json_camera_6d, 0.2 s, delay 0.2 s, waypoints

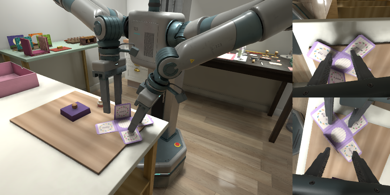R -120 30 621, -2 93 36, -40 33 -86, 61. L -37 94 624, -38 73 56, -40 41 -82, 51. Camera 404, 4 -88 -47
{"right": {"position": [-0.120, 0.030, 0.621], "rotation": [0.917, 0.158, -0.366, -0.399, 0.328, -0.857], "gripper": 0.061}, "left": {"position": [-0.037, 0.094, 0.624], "rotation": [0.833, 0.537, -0.133, -0.398, 0.415, -0.818], "gripper": 0.051}}

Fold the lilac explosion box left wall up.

{"right": {"position": [-0.126, 0.024, 0.632], "rotation": [0.916, 0.197, -0.350, -0.400, 0.371, -0.838], "gripper": 0.061}, "left": {"position": [-0.037, 0.099, 0.627], "rotation": [0.833, 0.536, -0.134, -0.399, 0.416, -0.817], "gripper": 0.051}}
